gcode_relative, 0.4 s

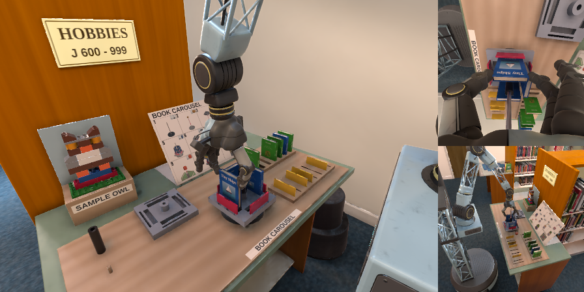R 512 64 167, 1 -10 -100, 100 -9 1, 69, tips 0 -48 176, 30 94 176, 0 45 178, -30 94 177. Camera 182 450 499, 62 -66 -43, -74 -67 -5

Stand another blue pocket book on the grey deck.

G91 G1 X0.4 Y0.7 Z-9.2 A0.0 B0.0 C0.0 S54.6
